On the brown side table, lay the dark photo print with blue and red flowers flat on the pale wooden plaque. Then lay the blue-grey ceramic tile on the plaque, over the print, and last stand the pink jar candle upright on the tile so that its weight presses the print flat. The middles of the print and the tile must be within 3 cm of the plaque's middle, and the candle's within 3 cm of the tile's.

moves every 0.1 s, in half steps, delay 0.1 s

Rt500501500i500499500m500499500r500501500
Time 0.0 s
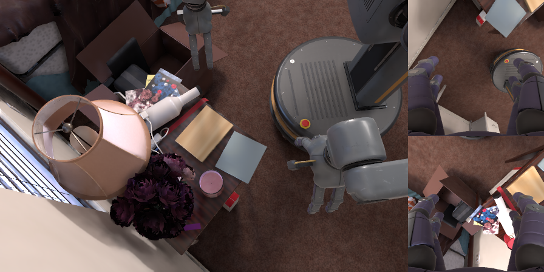C571 R487717409500600500508500400151t522413676i522587676m478587676r478413676e533665506 L561697293500600500492500600151t522588676i522412676m478412676r478588676e667622297

R499504503498502501500t500509500i500491500m500491500r500509500
R494510505494506501500t500512500i500488500m500488500r500512500
R488518511486510503500t500510500i500489500m500489500r500511500
R482526514480514506500t500507499i500490499m500490499r500510499
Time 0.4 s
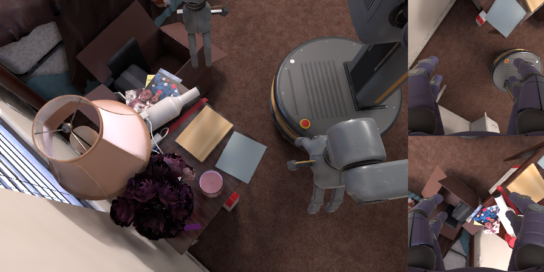C571 R486719409499600497505497400134t522423676i522576676m478576676r478424676e534666507 L561697293500600500492500600151t522588676i522412676m478412676r478588676e667622297

R478532518477516507500t500505500i500489500m500489500r500511500
R476536519472518507500t500505500i500489500m500489500r500511500
R477538521472520507500t500507500i500488500m500488500r500512500
R475540522472520507500t500508500i500489500m500489500r500511500
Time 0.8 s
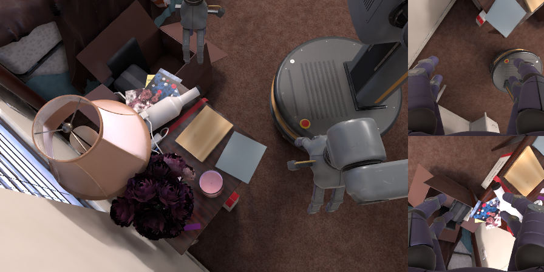C571 R482725412494598481495481402116t522430676i522565676m478565676r478435676e539673519 L561697293500600500492500600151t522588676i522412676m478412676r478588676e667622297

R474540520471520508500t500509500i500489500m500489500r500511500
R476540519471520508500t500509500i500488500m500488500r500512500
R476540519472520507500t500509500i500488500m500488500r500512500
R476540519472520507500t500509500i500488500m500488500r500512500
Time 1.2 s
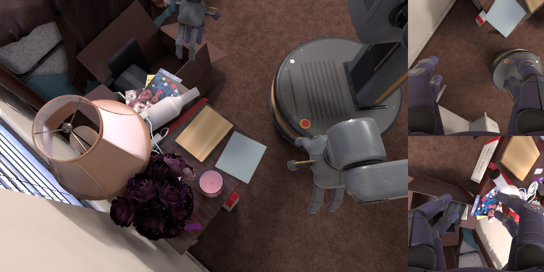C571 R475735416482590460480457412087t522442676i522549676m478549676r478451676e547681530 L561697293500600500492500600151t522588676i522412676m478412676r478588676e667622297

R476540519472520507500t500509500i500488500m500488500r500512500e542522542
R474540520471522508500t500511500i500495500m500495500r500505500
R475542517471520508500t500512500i500495500m500495500r500505500
R475546513471520508500t500512500i500496500m500496500r500504500
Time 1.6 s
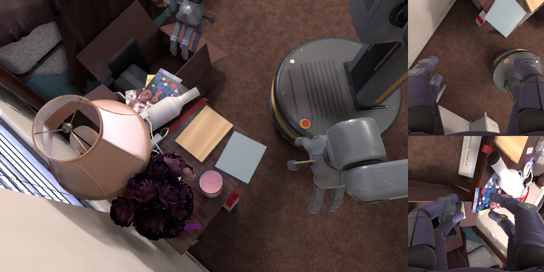C571 R469743420470579446470439427063t522455676i522538676m478538676r478463676e556686539 L561697293500600500492500600151t522588676i522412676m478412676r478588676e667622297

R471548504473518509500t500503499i500492498m500492498r500508498
R469552496473516509500t500513496i500476493m500476493r500524493
R469552484478512509500t500505499i500494499m500494499r500506499
R471550474482508509500t500514497i500487496m500487496r500513496
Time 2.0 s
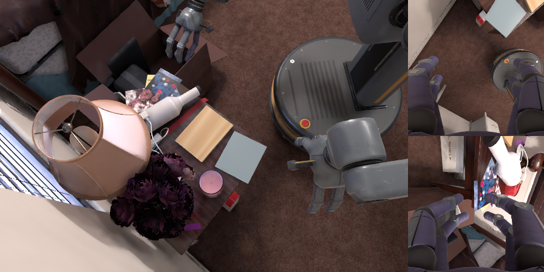C571 R462754420459565436466424445034t522469674i522522672m478522672r478479672e562695541 L561697293500600500492500600151t522588676i522412676m478412676r478588676e667622297

R471546465486504507500t500496503i500513504m500513504r500487504
R472546463490502507500t500494502
R477538464492500506500t500493502i500513503m500513503r500487503
R484530472494500505500
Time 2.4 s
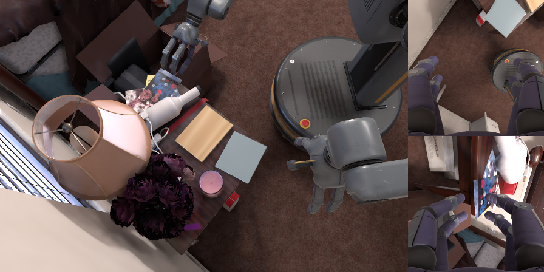C571 R456764412454556431469417454044t522467676i522531676m478531676r478469676e561703534 L561697293500600500492500600151t522588676i522412676m478412676r478588676e667622297

R487516484
R496506493498500501500
R500500500
hold
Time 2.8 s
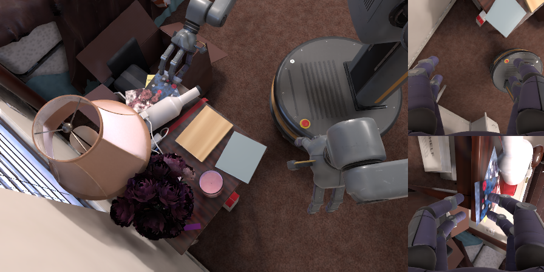C571 R454767409453553429471415456048t522467676i522534676m478534676r478466676e560707530 L561697293500600500492500600151t522588676i522412676m478412676r478588676e667622297

hold
R498506496
R495516489
R495522489
R497520495
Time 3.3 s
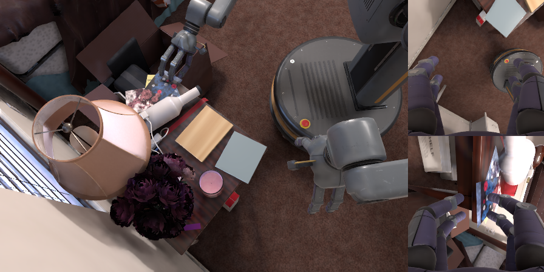C571 R453768408453553429471415456048t522467676i522534676m478534676r478466676e559707529 L561697293500600500492500600151t522588676i522412676m478412676r478588676e667622297

R502514504
R508508512
R513506516
R514502518t500501500i500498500r500501500
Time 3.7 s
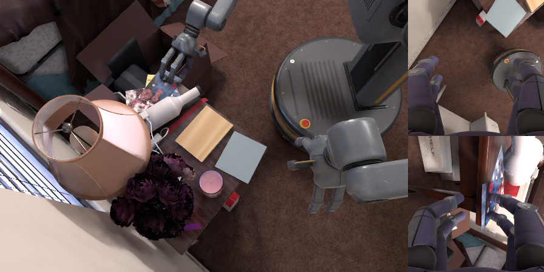C571 R454771408453553429471415456050t522467676i522536676m478536676r478466676e560709528 L561697293500600500492500600151t522588676i522412676m478412676r478588676e667622297

R512498514498500501500t500509500i500490500m500490500r500509500
R508492507495500503500t500512500i500487500m500488500r500512500
R502488504494500505500t500512500i500487500m500487500r500512500
R501488502494500505500t500512500i500486499m500486499r500512500
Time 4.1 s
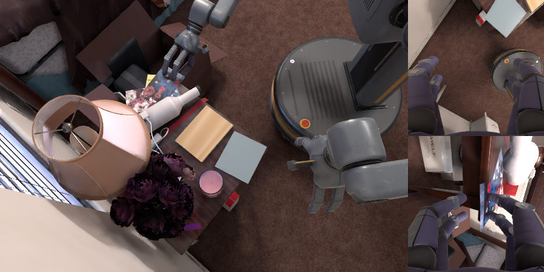C571 R456770411452551428472414458037t522475676i522531677m478530677r478473676e562709531 L561697293500600500492500600151t522588676i522412676m478412676r478588676e667622297

R503488501491500505500t500510500i500486499m500486499r500512500
R503486501491500505500t500505500i500488499m500489499r500505500
R501486502494500505500t500503500i500494500m500494500r500505500
R499486503494500505500i500499499m500498499r500503499
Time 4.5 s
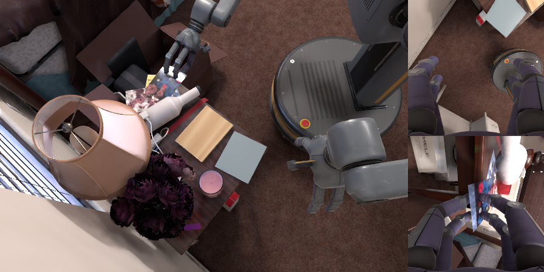C571 R456767411450545426475410463009t522487676i522515676m478516676r478486676e564709533 L561697293500600500492500600151t522588676i522412676m478412676r478588676e667622297

R501490502495500503500t500505498i500495497m500494497r500508497
Rt500501500i500499500m500498500r500501500
Rr500501500
R500500500t500504498i500495498m500495498r500505498
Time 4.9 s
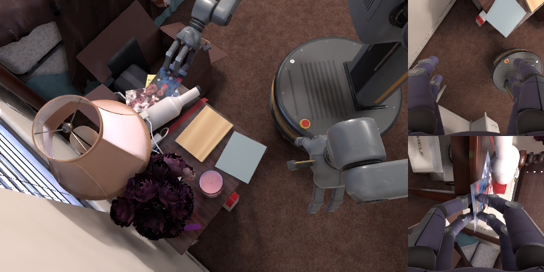C571 R456765411449541424477409466001t522491675i522511674m478511674r478491675e565709534 L561697293500600500492500600151t522588676i522412676m478412676r478588676e667622297

Rt500510496i500487494m500487494r500513494
Rt500512495i500484493m500484493r500516493
Rm500484493
hold
hold
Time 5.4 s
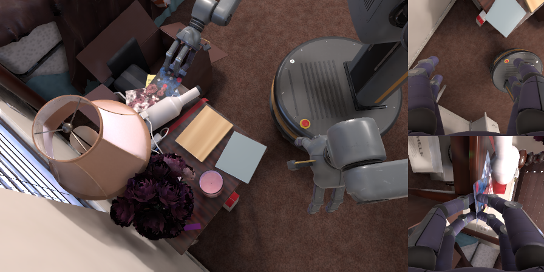C571 R456765411449541424477409466000t522492675i522510675m478510675r478492674e565709534 L561697293500600500492500600151t522588676i522412676m478412676r478588676e667622297

R500484500
R500464500
R500440500
R500420500502500499500r500516493
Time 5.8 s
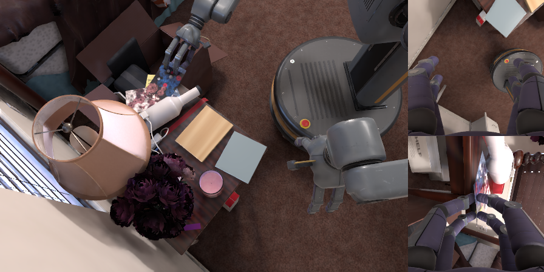C571 R456761411449541424477409466000t522492675i522510675m478511675r478492675e565708535 L561697293500600500492500600151t522588676i522412676m478412676r478588676e667622297

R500406500
R501400497502500499500e488460520
R500398500
R503398496502500499500
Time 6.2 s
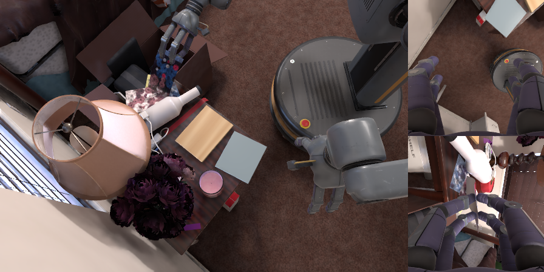C571 R456739411449542425477409465000t522492675i522510675m478511675r478492675e564702539 L561697293500600500492500600151t522588676i522412676m478412676r478588676e667622297

R515402486
R534414469501502497500
R553442455502504499500
R568470440500506500500
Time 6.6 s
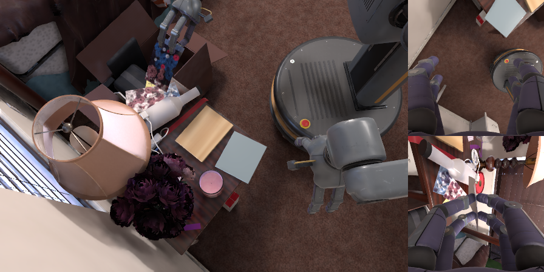C571 R461719407449544426475410464000t522492675i522510675m478511675r478492675e562697541 L561697293500600500492500600151t522588676i522412676m478412676r478588676e667622297

R575492432498506501500
R577500431498506501500
R577502431498506501500
R577504431498506501500
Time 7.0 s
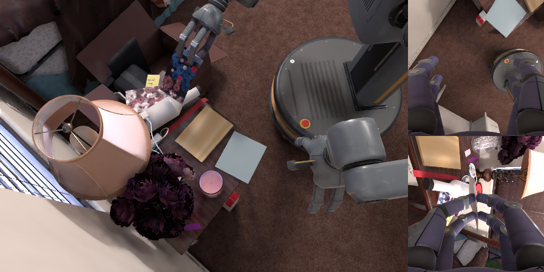C571 R478717392445543428474410466000t522492675i522510675m478511675r478492675e563707534 L561697293500600500492500600151t522588676i522412676m478412676r478588676e667622297

R573512431498506501500e505552448
R566520430498506501500
R554532434
R541544439500502500500
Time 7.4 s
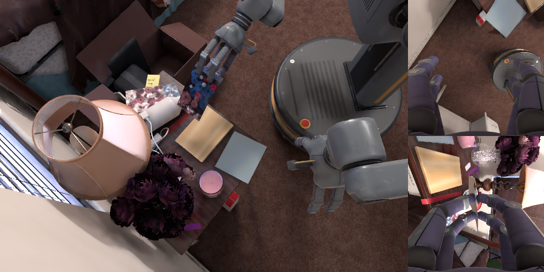C571 R492719379442542430473409468000t522492675i522510675m478511675r478492675e565719523 L561697293500600500492500600151t522588676i522412676m478412676r478588676e667622297

R529554442
R522560451
R518564469e520526478
R514564488e523518497
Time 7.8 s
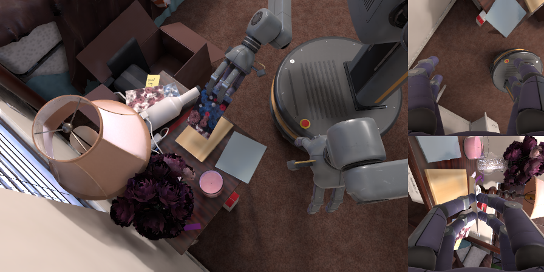C571 R500732365441543431472410468000t522492675i522510675m478511675r478492675e568728511 L561697293500600500492500600151t522588676i522412676m478412676r478588676e667622297

R513562504
R511560512
R509562513
R511560512
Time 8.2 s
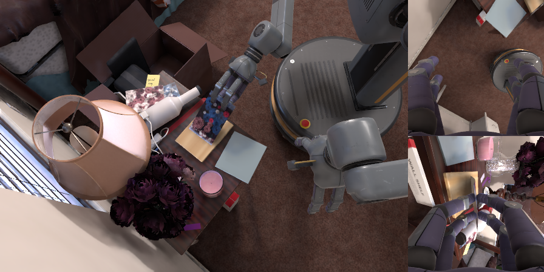C571 R502746366441542431472409468000t522492675i522510675m478511675r478492675e574732512 L561697293500600500492500600151t522588676i522412676m478412676r478588676e667622297

R508550512
R506540508
R505534506
R505528504
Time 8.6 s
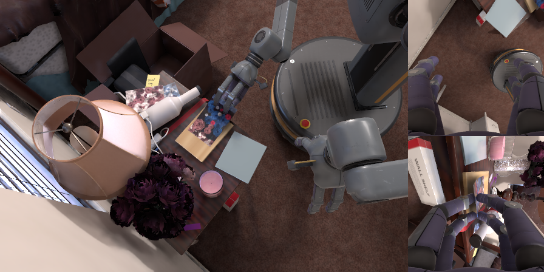C571 R504757368441542431472409468000t522492675i522510675m478511675r478492675e580735513 L561697293500600500492500600151t522588676i522412676m478412676r478588676e667622297

R503528505e509502504
R503524505
R504514503
hold
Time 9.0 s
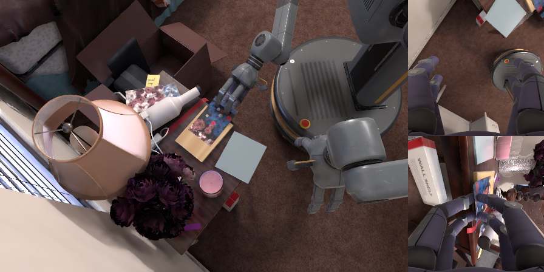C571 R505762369441542431472409468000t522492675i522510675m478511675r478492675e583736514 L561697293500600500492500600151t522588676i522412676m478412676r478588676e667622297

hold
hold
Rt500505497i500489495m500489495r500510495 L491508509500504500500
Rt500484502i500511501m500510501r500488501 L480518517500508500500
Rt500467503i500536502m500536502r500462502 L464532527502514499500
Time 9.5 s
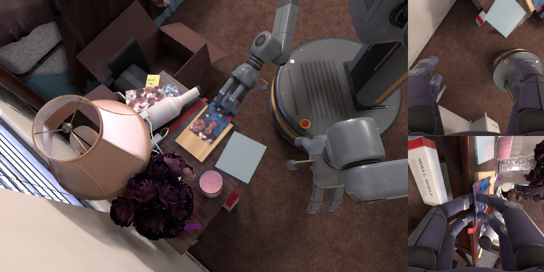C571 R505762369441542431472409468000t522492675i522510675m478511675r478492675e583736514 L560698294500600500493500600151t522588676i522412676m478412676r478588676e666622296

Rt500461502i500545502m500544501r500454502 L454544537502520499500
Rt500469499 L446552543503524501500
Rm500516499 L441556548504526500500
Ri500506499r500494499 L440558549504526500500
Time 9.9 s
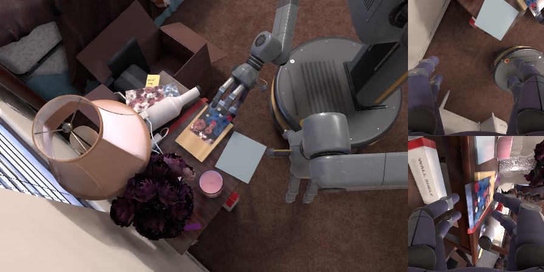C571 R505762369441542431472409468078t522452677i522550677m478550676r478451677e583736514 L551707301501600501507498600151t522588676i522412676m478412676r478588676e655628289

R498500501m500502500 L438558550503526501500
R498502501504500498500 L441556548503524501500
R501506502508500494500 L442554545503524501500
R503510501511500490500 L448550543503522501500
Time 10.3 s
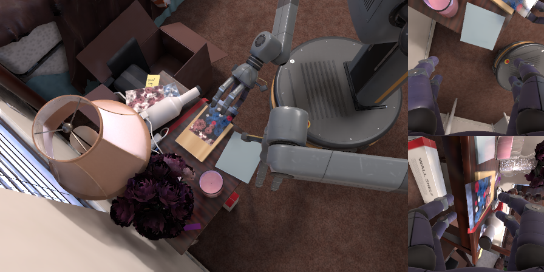C571 R505762369442543431472410467091t522445676i522555676m478555676r478445676e583736514 L537720312502600504527495596151t522588676i522412676m478412676r478588676e637645279

R501512502514500488500 L452548538503520501500
R503512501517500485500 L455546534501518502500
R504514503520500483500 L459550530501516502500
R504518503520500483500 L465556524500514500500e461560511
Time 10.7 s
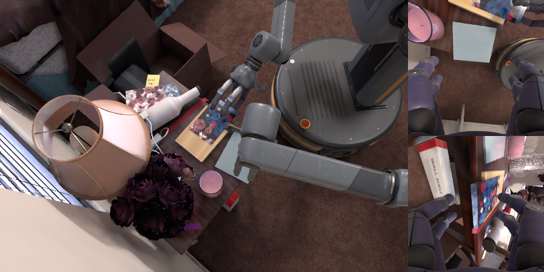C571 R505765370446555437464417458091t522445676i522555676m478555676r478445676e576733513 L526731321503600506542493591151t522588676i522412676m478412676r478588676e623670278

R504516503517500485500 L475558513500510500500
R503512501512500489500 L484558504
R500510500506500495500 L492560497501502502500
R495512496503500496500 L496556493
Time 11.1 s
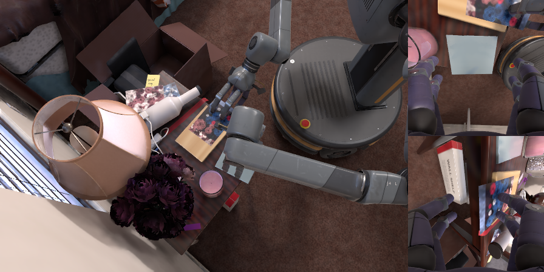C571 R506769370452567444456426449091t522445676i522555676m478555676r478445676e570730509 L520742324504600506548493587151t522588676i522412676m478412676r478588676e616680280

R488508486 L497542495
R482506478 L498530496
R480504474e479496472
R477504473502500499500i500498501m500497500 L499502498
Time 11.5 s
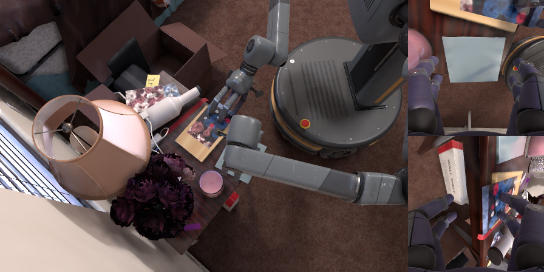C571 R504771367453569445455428448093t522445676i522557675m478557676r478445676e568730506 L520754323504600506549493587151t522588676i522412676m478412676r478588676e616683281

R477504473i500497501
R480504474m500496500
R481504476i500496500
R484504481
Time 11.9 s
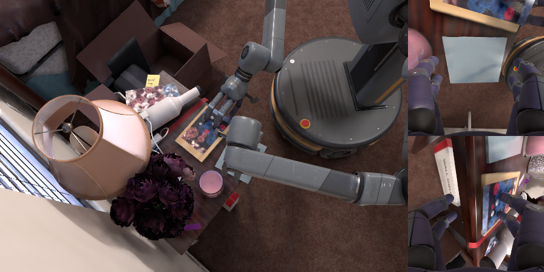C571 R500770362453569445455428447093t522445676i522557676m478557676r478445676e564730500 L519754323503600506549493587151t522588676i522412676m478412676r478588676e616683281

Ri500496500m500496501
R496504497
Ri500496501
hold
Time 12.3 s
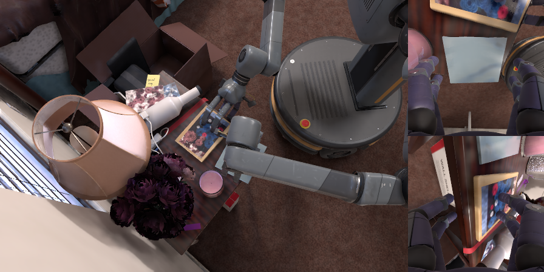C571 R498770359453569445455428447091t522445676i522556676m478556676r478445676e563729497 L519754323503600506549493587151t522588676i522412676m478412676r478588676e616683281

R498502501 L500504500
R499490503 L500516500
R507480510498500501500t500506500i500493500m500493500r500506500 L502526499
R523480527494500505500t500512500i500489499m500488499r500512500 L503530501
R540488547489500510500t500512500i500489499m500488499r500512500 L507526505500502500500
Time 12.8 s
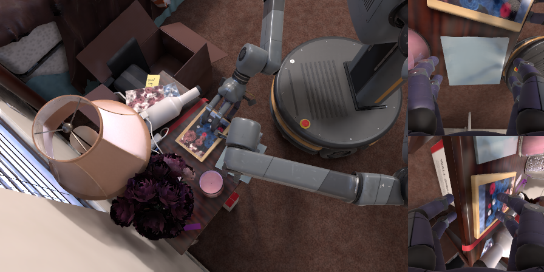C571 R498768360453569444455427448086t522447676i522552677m478552676r478446676e563729498 L520757322504600506549493587151t522588676i522412676m478412676r478588676e616684281

R555492564485500514500t500512500i500488500m500488500r500512500 L514516515500506500500
R565494570481500516500t500512500i500488500m500488500r500512500 L518506522498510501500
R575494563478498518500t500512500i500488500m500488500r500512500e594510591 L523500527500512500500
R582496546474498520500t500512500i500488500m500488500r500512500e604510572 L523500527500512500500i500502501
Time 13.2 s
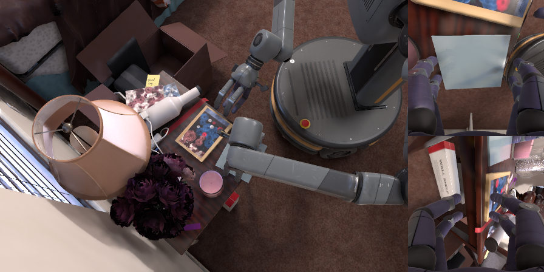C571 R509766373447558438463419456055t522463676i522538676m478537676r478461676e577732516 L522761325503600506552493585151t522588676i522411675m478412676r478588676e617684281

R584498515474496520500t500512500i500488500m500488500r500512500e610522540 L522500525500510500500
R586502488476492519500t500505500i500490500m500490500r500511500 L521500523500510500500i500503501
R579504475478492518500t500505500i500495500m500495500r500505500 L517500520502510499500
R570504471479494515500t500502500m500499500 L514500518502508499500i500504501
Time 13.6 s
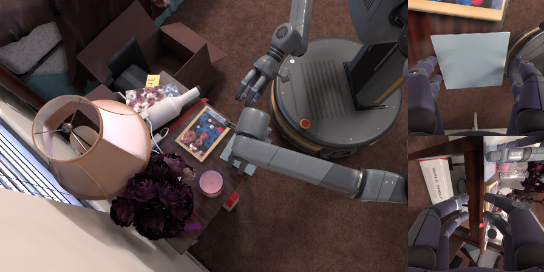C571 R527764377443538427476408470027t522477676i522523676m478523676r478476676e599736526 L527761331504600505559494580151t522588676i522410675m478412676r478588676e619682280

R562506473482494514500t500506498i500494498m500494498r500506498 L511500512500506500500
R545506479489496510500t500501500i500498500m500499500r500502500e587516469 L505500506
R529504487492496506500 Li500503501
R520496487491496505500i500502501
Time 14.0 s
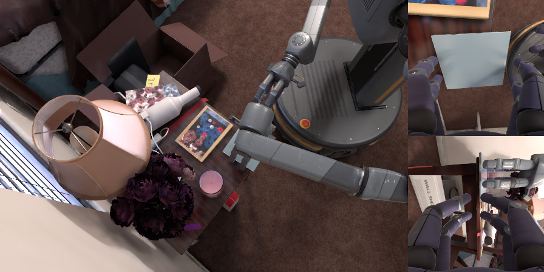C571 R540765371443524422486403481018t522482675i522518675m478518675r478481675e621742520 L529761333504600505563494577151t522588676i522412675m478412676r478588676e619681280

R523502488493498504500e576506463 Li500503501
R522504491496498505500e528502488 Li500502501
R522506491496498505500
R521502489494498505500 Li500501501
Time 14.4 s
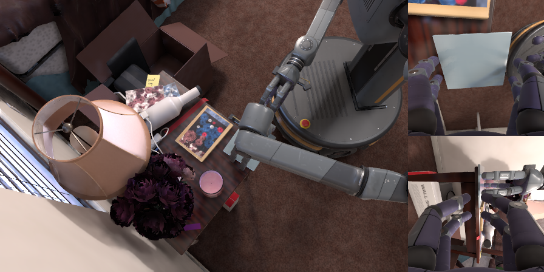C571 R545765369443518420490402485021t522480676i522520676m478520676r478480676e633743514 L529761333504600505563493577151t522588676i522414676m478412676r478588676e619682280

R524500490492496506500 L501500502
R519500493
hold
L500500500i500500501
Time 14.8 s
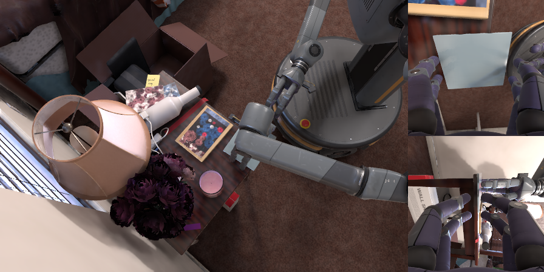C571 R550765367444512418493401490021t522480676i522520676m478520676r478480676e620741520 L529761334504600505563494577151t522588676i522413676m478412676r478588676e619681280

Li500500501
Li500500499
L499486498i500500499
L499468498
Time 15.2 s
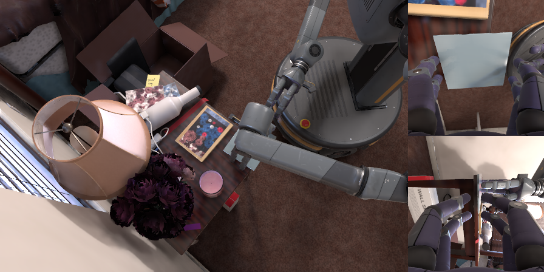C571 R550765366444512418493401490021t522480676i522520676m478520676r478480676e620741520 L529761334504600505563494577151t522588676i522413677m478412676r478588676e619681280

R494498492 L497446495501498502500
R486500480 L498430487503496505500t500497500i500502500m500503500r500497500
R476502467500502500500 L499436476505490513500t500489500i500510500m500511500r500489500
R471502456 L497452468506484520500t500488500i500511500m500512500r500488500
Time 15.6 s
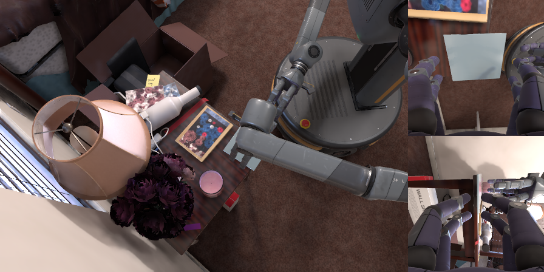C571 R548765364444512418493401490021t522480676i522520676m478520676r478480676e620743518 L529750332502600506562494578151t522587676i522414676m478413676r478587676e621676279

R468502456500502500500e508520442 L497466463508480525500t500490500i500510500m500511500r500489500
R469502462e510516445 L495476460509478527500t500494500i500510500m500511500r500489500e563378508
R476502467500502500500e506512454 L497482459508478529500t500495500i500510500m500511500r500489500e563396517
R479502472e501510463 L497484459508478529500t500495500i500508500m500504500r500496500
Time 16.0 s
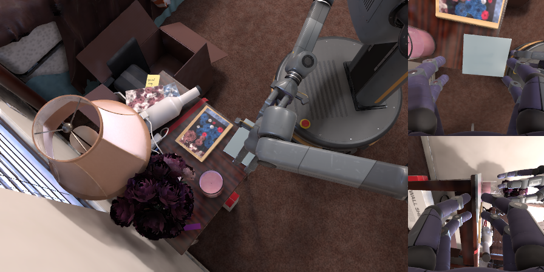C571 R542766355443512419493401490021t522480676i522520676m478520676r478480676e620747506 L527742324483598510551500586125t522572676i522428677m478429676r478571676e633651278

R483500475e501508468 L499486458510478529500t500493500i500503500m500504500r500496500
R484500477e501506468 L497486459508478529500t500502500r500498500
R484500477e499504471 L500486460508478529500t500494501i500515500m500518500r500482500
R485500479t500501500i500499500r500501500e497504472 L500486460508478529500t500498500i500502500m500501500r500499500
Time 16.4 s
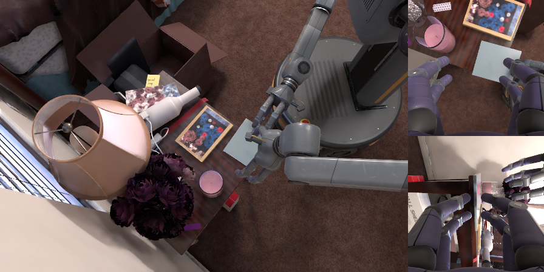C571 R537766349442512419494401490021t522480676i522520676m478520676r478480676e619748499 L526738315460591511535504594113t522567676i522435676m478435676r478564676e646634283

R488500486t500505500i500495500m500496500r500505500e499504480 L498486461508480529500t500489500i500511500m500510500r500490500
Rt500505500e503502492 L496486462508480529500t500500499i500494499m500492499r500508499
Rt500505500i500495500m500496500r500505500e504500498 L492490463508478529500
Rt500505500i500495500m500496500r500505500e504500498 L489494465508478529500
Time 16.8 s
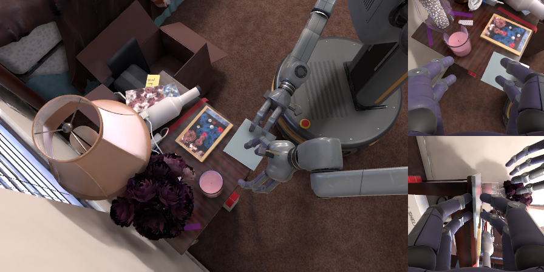C571 R535766346442512419493401490013t522484676i522517676m478517676r478483676e618749495 L525734306440579508518504598097t522560677i522444677m478444676r478556676e656629288

Rt500505500i500495500m500496500r500505500e502500499 L481506467506482529500m500497500r500503500
Rt500505500i500495500m500495500r500505500e500500500 L471516470504486529500
Rt500501500i500498500m500495500r500505500e500500500 L464530482504490525500
Ri500500499m500499500r500502499e500500500 L458538492501494520500
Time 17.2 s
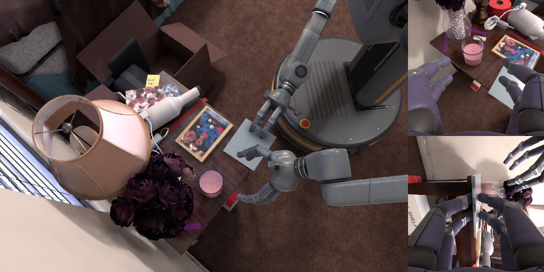C571 R535766346442512419493401490004t522489676i522512677m478513676r478489676e619749495 L520735299423564502503501600107t522564676i522437676m478436676r478564676e656631288

Rt500514494i500480491m500483492r500518491e500500500 L459540499500498513500
Rt500526486i500464479m500467480r500534479e498500501 L468532499501500511500
Rt500532481i500455470m500457471r500543471e498500501 L480518501499500507500
Re500500500 L492506502499500503500
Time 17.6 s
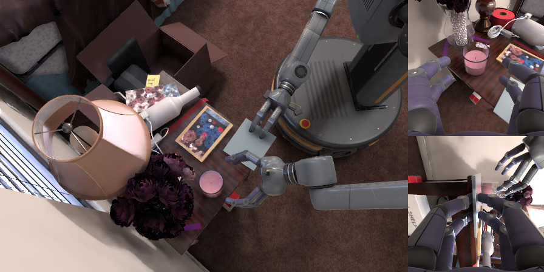C571 R535766346442512419493401490000t522491676i522511676m478510675r478491675e619749494 L511742298416554501501500600107t522564676i522437676m478436676r478564676e645637283

Rm500459473r500541472e500500500
Rt500530481e502500499 L501500502
Re504500498 L503502501
Re504500498
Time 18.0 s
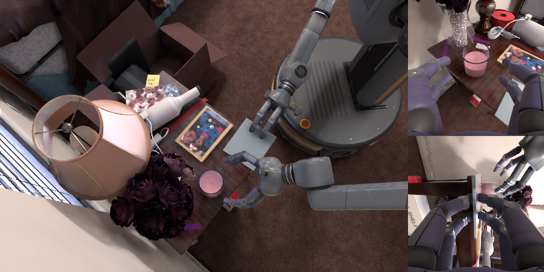C571 R535766346442512419494401490000t522492675i522510675m478510675r478492675e618749495 L510743298415553501501500600107t522564676i522437676m478436676r478564676e644638282

hold
R500490500
R500474500
R502454499498500501500
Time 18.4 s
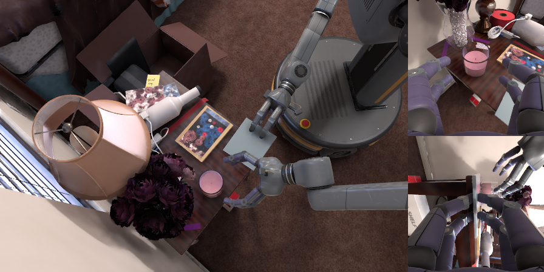C571 R535764346443512419494401490000t522492675i522510675m478510675r478492675e620749494 L510743298415553501501500600107t522564676i522437676m478436676r478564676e644638282

R502438499496500502500e616488425
R490432507496502502500e612478416
R473438523496504502500e573478436
R452456538496506502500e527490468
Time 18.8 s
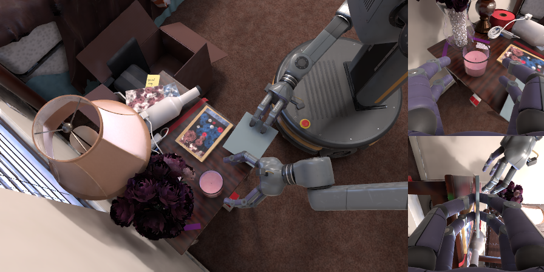C571 R534752347442510419494401492000t522493675i522511676m478510675r478492674e643746479 L510743298415553501501500600107t522564676i522437676m478436676r478564676e644638282

R433480553498506501500e490504494
R424494562498506501500e468512512
R422496562498506501500e461512516
R428500557498506501500m500458472r500540474e463510515
